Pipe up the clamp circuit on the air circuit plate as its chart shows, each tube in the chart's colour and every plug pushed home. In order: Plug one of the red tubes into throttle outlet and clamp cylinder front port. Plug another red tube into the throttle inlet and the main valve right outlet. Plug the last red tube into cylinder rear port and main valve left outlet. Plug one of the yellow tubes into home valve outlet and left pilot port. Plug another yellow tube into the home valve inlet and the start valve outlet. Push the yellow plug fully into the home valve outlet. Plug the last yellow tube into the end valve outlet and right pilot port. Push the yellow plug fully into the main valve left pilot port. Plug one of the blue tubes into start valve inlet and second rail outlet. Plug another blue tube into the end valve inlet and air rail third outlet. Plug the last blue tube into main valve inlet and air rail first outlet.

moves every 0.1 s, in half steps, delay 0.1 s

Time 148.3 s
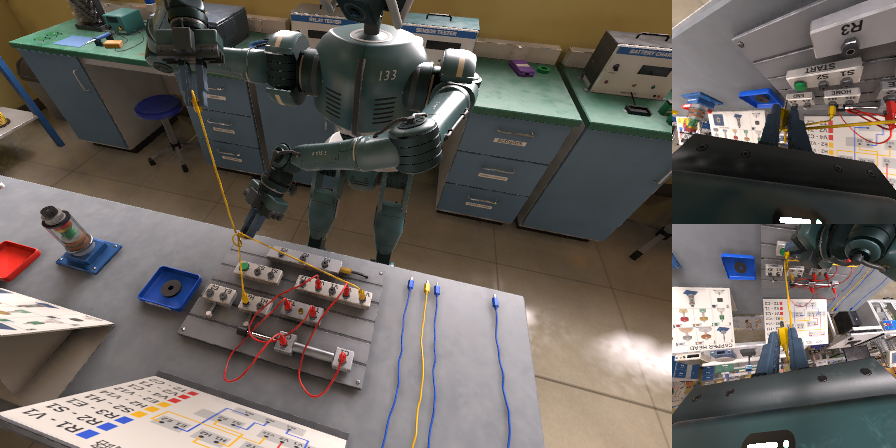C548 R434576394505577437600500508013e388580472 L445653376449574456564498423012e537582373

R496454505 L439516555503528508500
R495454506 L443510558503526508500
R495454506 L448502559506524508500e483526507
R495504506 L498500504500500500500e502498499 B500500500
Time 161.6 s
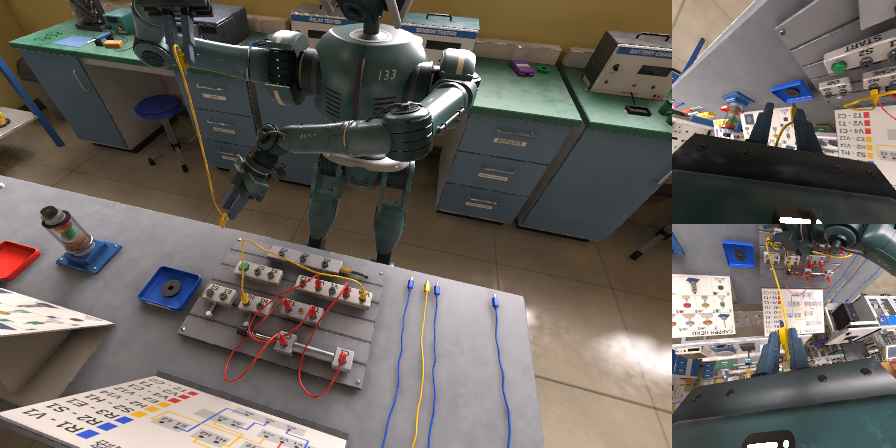C548 R433557395506577436600500508013e390571460 L435642385442575467549500413034e534578375

L508502504
L520504511
L535506519500498497500
L546510524502498496500
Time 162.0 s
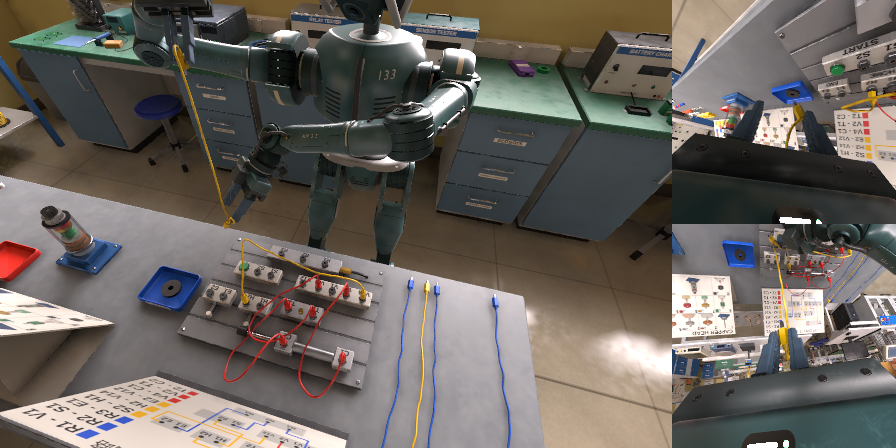C548 R433557395506577436600500508013e390571460 L437642386442575467549500413056e535578375

L543520526
L537532521502500499500
L525546514500500497500
L516552508e499522498
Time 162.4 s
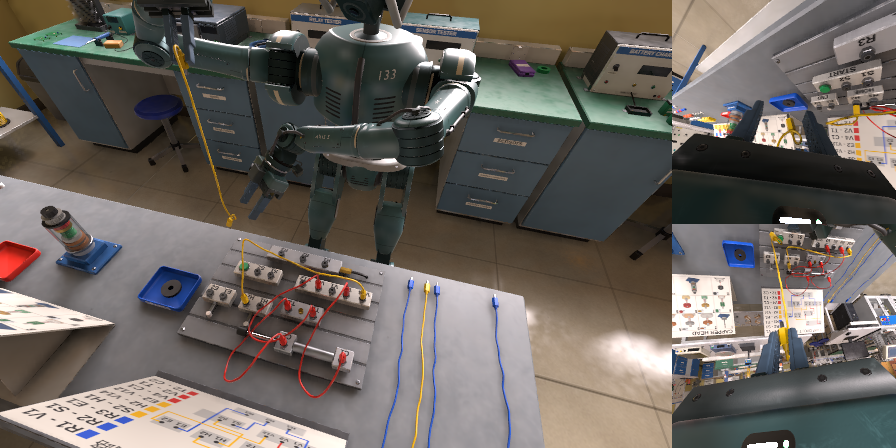C548 R433557395506577436600500508013e390571460 L446647392443576468550500413056e539579372

L508542504
L504528502
L501514502
hold
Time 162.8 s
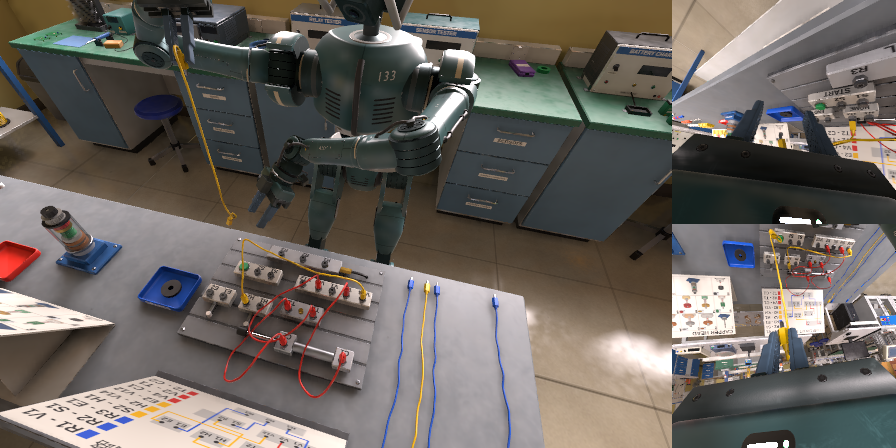C548 R433557395505577436600500508013e390571460 L448656393444576468550500413056e538584372

hold
L500500500
hold
hold
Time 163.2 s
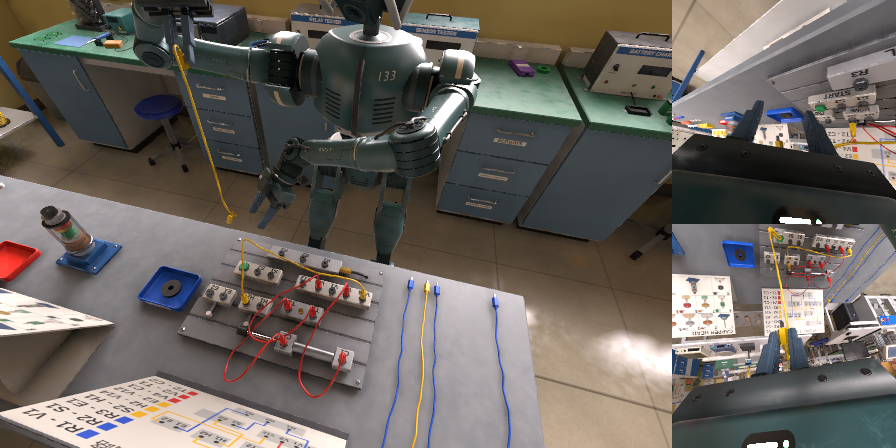C548 R433557395506577436600500508013e390571460 L448656393444576468550500413056e538584372

hold
hold
hold
hold
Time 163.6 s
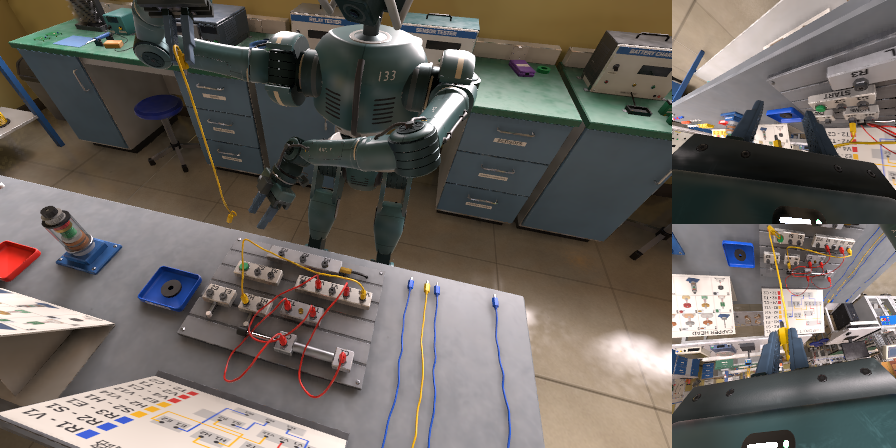C548 R433557395506577436600500508013e390571460 L448656393444576468550500413056e538584372

hold
hold
hold
hold
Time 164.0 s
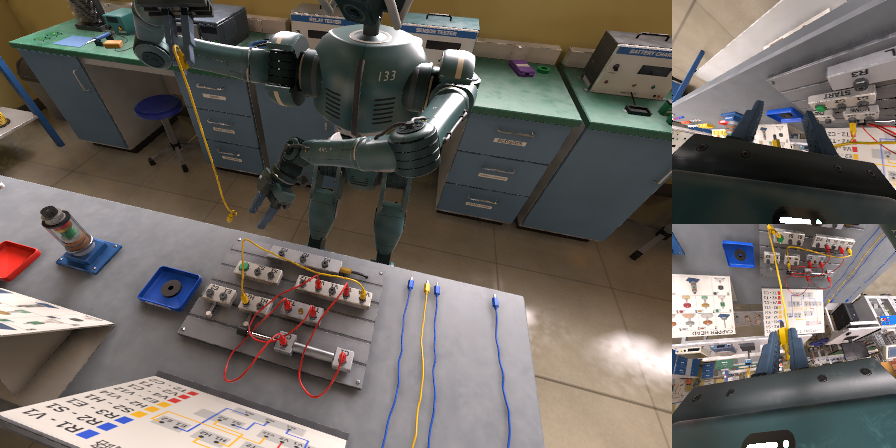C548 R433557395506577436600500508013e390571460 L448656393444576468550500413056e538584372

hold
hold
hold
hold
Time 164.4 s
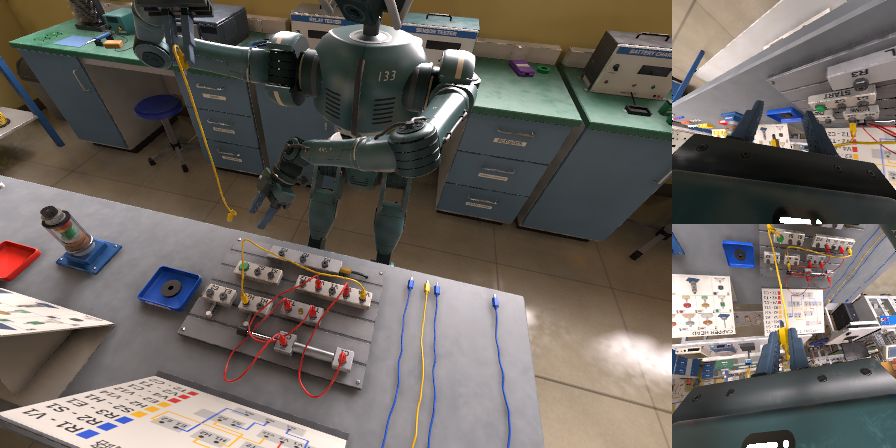C548 R433557395506577436600500508013e390571460 L448656393444576468550500413056e538584372

hold
hold
L497498500503500505480
L496494498505500511500
L492490496507500520500
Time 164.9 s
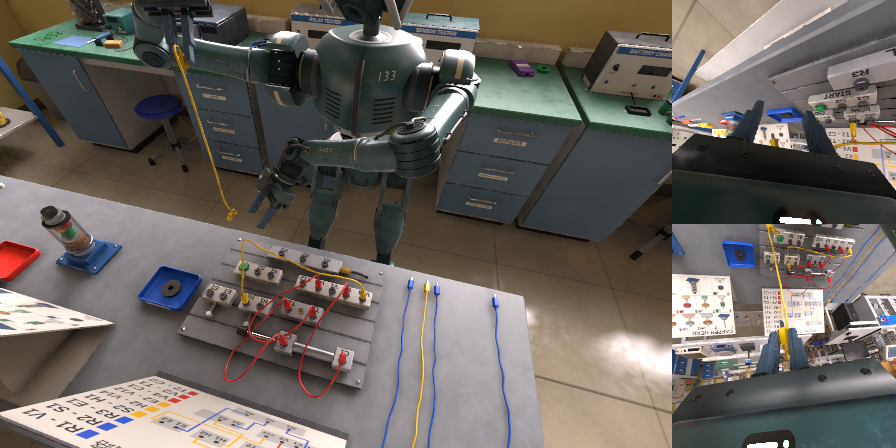C548 R433557395506577436600500508013e390571460 L448656393443576469550501413051e538585372

L488488496510500527500
L487486495512502531500
L485484493512502531494e537538486
L484484492511500529500e535540490
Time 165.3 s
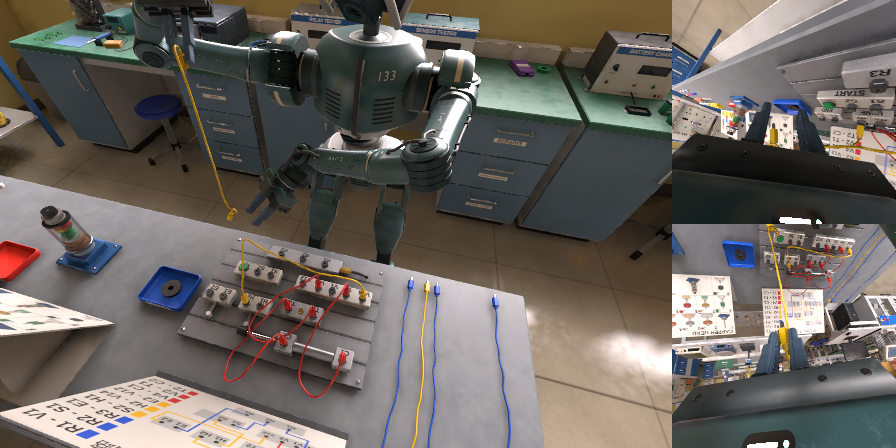C548 R433557395506577436600500508013e390571460 L446653392430566474548517414036e545592368

L483484490510500525500e524536495
L478484486506500515500
L473484482501500509500
L472484481501500504500
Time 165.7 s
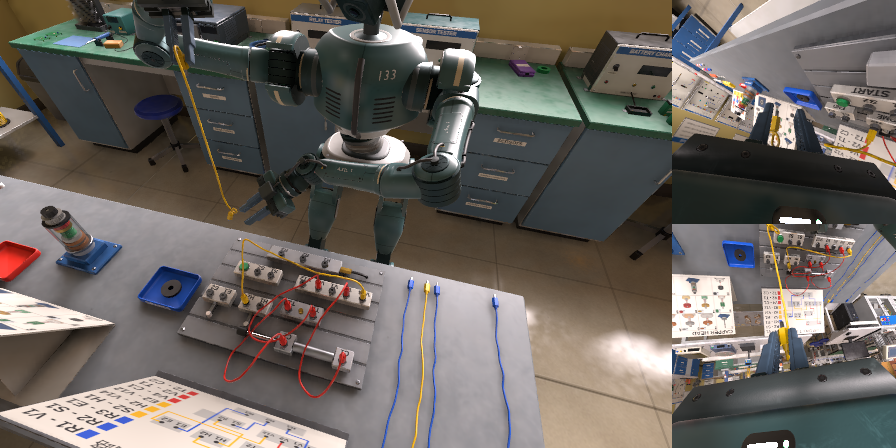C548 R433557395506577436600500508013e390571460 L442650390419554478543531415030e550598367

L473488482
L481490487
L487494492
L494496495
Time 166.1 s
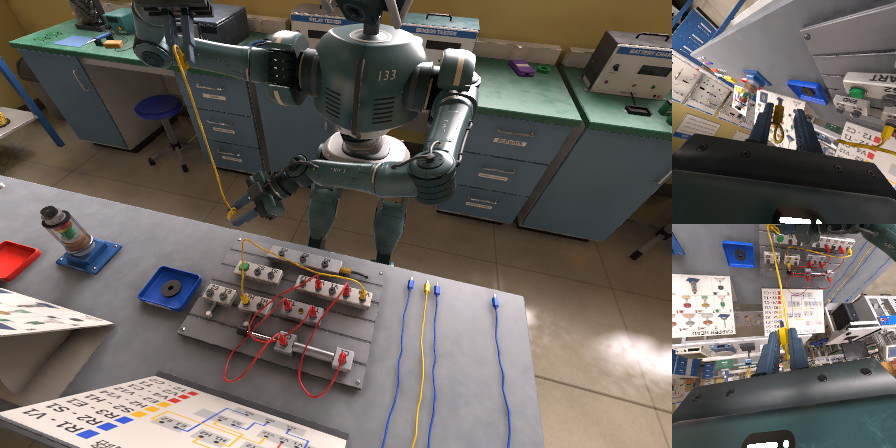C548 R433557395505577436600500508013e390571460 L436647386418553479543532416030e548597368

hold
hold
L500500500500500500470
hold
